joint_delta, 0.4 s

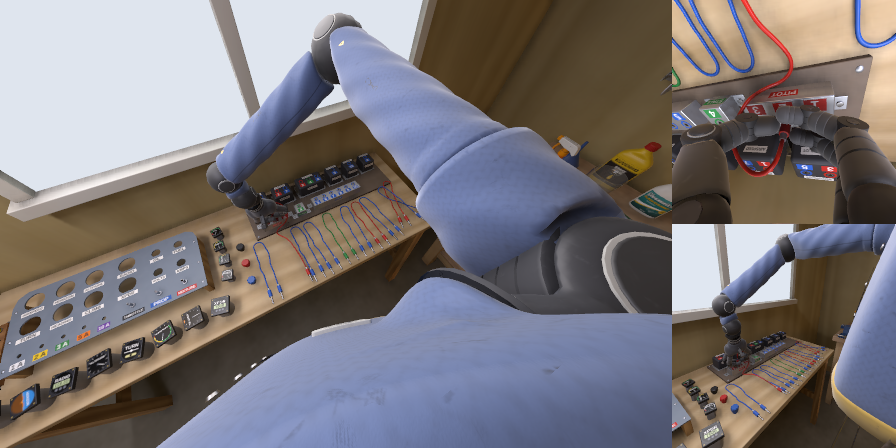R joints 93 6 -127 98 -67 -19 104, 739 -7 62, 29 -22 -93, 22 96 -16, 3, tips 0 -17 156, 15 0 155, -15 18 160. Torso joints 902. Base. Head -24 57. Camera 124 -31 854, 50 -22 -84, -40 -92 0

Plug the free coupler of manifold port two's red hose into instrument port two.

R545518527604485516509512t500497502i500517504m500500500 B500500500 E501500
